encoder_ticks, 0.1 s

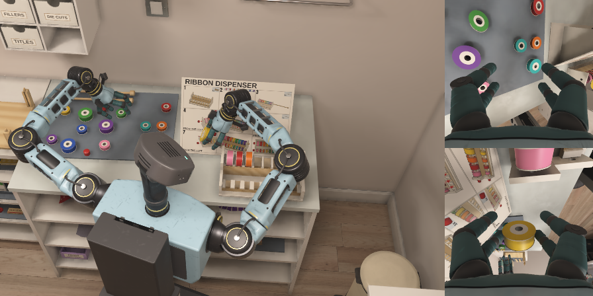R joints 113 22 -106 81 -51 71 41, 498 11 169, -6 39 -92, -98 -20 -2, 66, tips 19 -41 131, 19 41 131, -19 34 132, -19 -34 132. L joints 113 80 -104 91 -66 78 -65, 503 387 155, 27 -40 -88, 18 -87 45, 70, tips 19 43 131, 19 -43 131, -19 -43 131, -19 43 131. Torso joints 571. Base. Camera -611 -408 1544, 60 20 -77, 35 -94 2
3337,2297,847,2971,1464,2852,2510,66,19,-41,131,19,41,131,-19,34,132,-19,-34,132,3336,2962,864,3086,1301,2936,1303,70,19,43,131,19,-43,131,-19,-43,131,-19,43,131,571,0,0,2048

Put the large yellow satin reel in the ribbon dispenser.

3380,2352,812,2979,1424,2949,2455,67,19,-42,131,19,41,131,-19,19,129,-19,-18,129,3363,2958,808,3030,1181,2908,1280,70,19,43,131,19,-43,131,-19,-43,131,-19,43,131,570,0,0,2048
